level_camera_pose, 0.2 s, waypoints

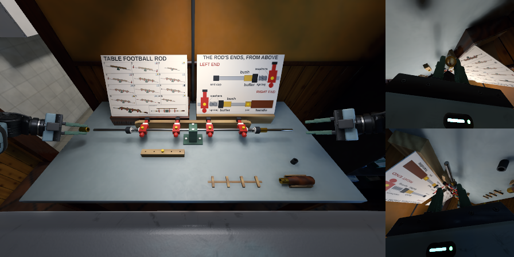R 491 387 377, -70 56 44, -1 60 -80, 34. L -506 435 410, 71 56 42, 0 -59 81, 22. Base. Head 0 46. Camera 1430, 0 72 69, 100 0 0
R623597344430556544499560420034 L373609352571556542500441581022 B500500500 E500500

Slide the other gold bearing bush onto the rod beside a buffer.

L374612355571556542500441580000
